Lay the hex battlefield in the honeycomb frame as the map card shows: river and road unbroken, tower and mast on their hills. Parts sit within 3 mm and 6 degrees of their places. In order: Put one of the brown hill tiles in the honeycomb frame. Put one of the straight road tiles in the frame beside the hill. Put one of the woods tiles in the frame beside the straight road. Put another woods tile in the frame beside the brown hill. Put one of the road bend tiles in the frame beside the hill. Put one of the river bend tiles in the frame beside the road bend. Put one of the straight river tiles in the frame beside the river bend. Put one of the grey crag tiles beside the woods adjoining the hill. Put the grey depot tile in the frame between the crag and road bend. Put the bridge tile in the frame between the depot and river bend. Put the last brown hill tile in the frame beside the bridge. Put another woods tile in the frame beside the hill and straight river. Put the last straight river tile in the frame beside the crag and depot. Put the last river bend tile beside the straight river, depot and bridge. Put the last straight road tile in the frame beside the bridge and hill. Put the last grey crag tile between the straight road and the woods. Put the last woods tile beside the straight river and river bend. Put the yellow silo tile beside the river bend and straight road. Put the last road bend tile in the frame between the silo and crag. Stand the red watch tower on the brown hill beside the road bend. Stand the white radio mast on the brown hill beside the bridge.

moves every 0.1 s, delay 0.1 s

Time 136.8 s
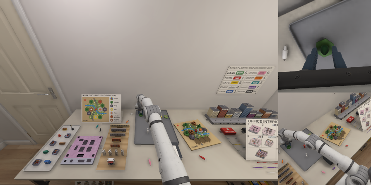C530 R503685451502599510596501471032e519599358

R500505500
R500503500
hold
hold
R500499500500500500468
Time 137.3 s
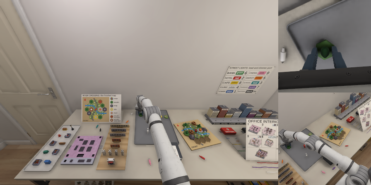C530 R503687451502599510596501471032e519600358

hold
hold
hold
hold
hold
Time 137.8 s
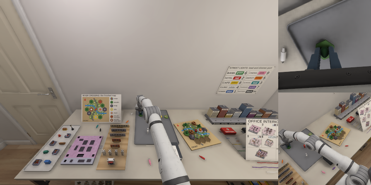C530 R503686451502599510596501471018e519600358

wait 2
R502484498
R507468496
R521456489500502500500
R535459481500503500500
R549470475500503500500
